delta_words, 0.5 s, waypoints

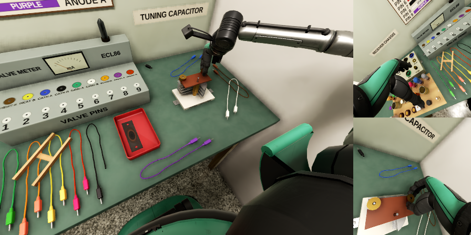R 135 357 489, -2 100 -1, 13 1 99, 18, tips 15 30 124, 24 63 125, 6 63 125, -10 43 56, -22 42 51. L -454 189 -25, 0 100 0, 46 0 -89, 96, tips 15 12 123, 21 -106 124, 4 -106 125, -13 -107 122, -28 -104 102. Base. Head -28 47. Camera 1261, 6 81 58, 100 -7 0

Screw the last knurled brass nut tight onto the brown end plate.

R left 1 away 1 cw 67 close 15t502509498i499494499m499494498r500500500l501500500 L left 1 down 1 tipaway 0 B500500500
